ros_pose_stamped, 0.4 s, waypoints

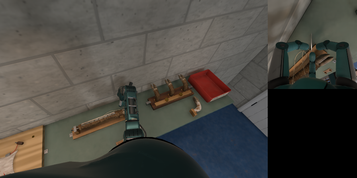R 518 219 67, 1 1 -100, -65 -76 -2, 23, tips 0 -20 136, 17 10 136, -17 10 136. Base. Head 17 54. Camera 100 22 860, 56 17 -81, 30 -96 0
pose: {position: {x: 0.5182, y: 0.2188, z: 0.0674}, orientation: {x: -0.938, y: 0.348, z: -0.002, w: 0.009}}
gripper: {position: 0.0232}
thumb: {thumb_x: 0.0000, thumb_y: -0.0199, thumb_z: 0.1364}
index: {index_x: 0.0173, index_y: 0.0100, index_z: 0.1362}
middle: {middle_x: -0.0171, middle_y: 0.0099, middle_z: 0.1359}
base: {forward: 0.0000, left: 0.0000, turn_left: 0.000}
head: {pan: 0.300, tilt: 0.940}

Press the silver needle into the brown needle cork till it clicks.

pose: {position: {x: 0.5187, y: 0.2199, z: 0.0341}, orientation: {x: -0.937, y: 0.348, z: -0.005, w: 0.011}}
gripper: {position: 0.0228}
thumb: {thumb_x: 0.0000, thumb_y: -0.0193, thumb_z: 0.1357}
index: {index_x: 0.0173, index_y: 0.0103, index_z: 0.1359}
middle: {middle_x: -0.0172, middle_y: 0.0102, middle_z: 0.1361}
base: {forward: -0.0001, left: 0.0000, turn_left: 0.000}
